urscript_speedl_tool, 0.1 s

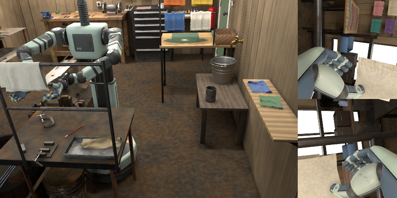R -702 555 1166, 21 -50 -84, -54 66 -52, 39, tips 13 13 105, 17 65 106, 4 66 105, -11 66 102. L -543 547 1154, -53 -50 -68, -25 -68 69, 40, tips 13 -13 104, 17 -66 105, 4 -65 105, -10 -66 102. Base. Camera 1724, -2 47 88, 100 4 0

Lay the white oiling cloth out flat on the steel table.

speedl(in_tool([0.009, 0.002, 0.031, 0.00, 0.00, 0.00]), a=5) # right
rq_move(129) # right
set_thumb([0.000, 0.000, 0.000]) # right
set_index([0.000, 0.000, 0.000]) # right
set_middle([0.000, 0.000, 0.000]) # right
set_ring([0.000, 0.000, 0.000]) # right
speedl(in_tool([0.011, 0.000, 0.027, 0.00, 0.00, 0.00]), a=5) # left
rq_move(129) # left
set_thumb([0.000, 0.000, 0.000]) # left
set_index([0.000, 0.000, 0.000]) # left
set_middle([0.000, 0.000, 0.000]) # left
set_ring([0.000, 0.000, 0.000]) # left
set_base([0.000, 0.000, 0.00])
